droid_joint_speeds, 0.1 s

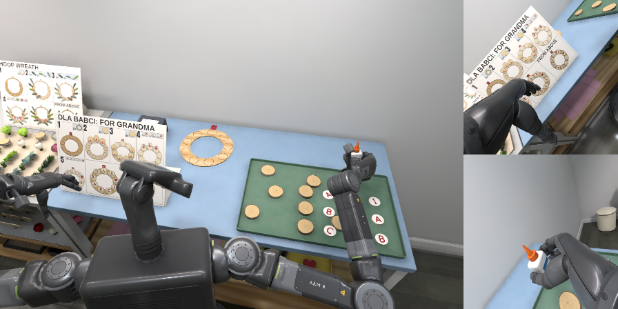R joints 121 118 -82 118 41 -61 122, 412 -668 157, 89 -12 -45, -10 -99 6, 38, tips 15 19 124, 21 71 125, 4 72 125, -13 71 122, -28 68 109. L joints 105 96 -42 130 120 -84 6, 339 308 146, 3 -3 -100, -79 61 -4, 96, tips 15 12 123, 21 -106 124, 4 -106 125, -13 -107 122, -28 -104 102. Torso joints 107. Base. Camera -246 -168 880, 70 -7 -71, -11 -99 -1

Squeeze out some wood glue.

[-0.05, -0.02, 0.42, -0.23, 1.60, -0.07, -2.24, 0.76, 0.000, 0.000, 0.000, 0.000, 0.000, 0.000, 0.000, 0.000, 0.000, 0.000, 0.000, 0.000, 0.000, 0.000, 0.000, -0.02, 0.01, -0.02, 0.01, -0.01, 0.02, -0.01, 0.00, 0.000, 0.000, 0.000, 0.000, 0.000, 0.000, 0.000, 0.000, 0.000, 0.000, 0.000, 0.000, 0.000, 0.000, 0.000, 0.005, 0.000, 0.000, 0.00]
